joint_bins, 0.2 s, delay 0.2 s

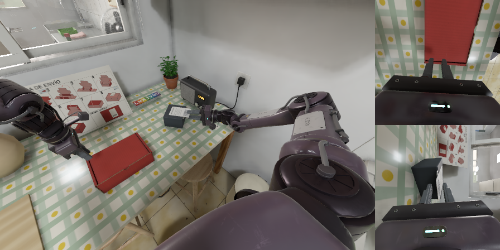R joints 73 73 -123 77 40 31 -1, 595 -383 76, 77 62 -18, 13 12 98, 28. L joints 110 24 -115 78 -69 25 61, 572 110 136, 1 -13 -99, -100 -9 0, 20. Torso joints 628. Base. Camera 123 -47 591, 58 -39 -72, -56 -83 0

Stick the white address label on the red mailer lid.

128 128 128 128 128 128 128 41 128 128 128 128 128 128 128 47 128 128 128 128
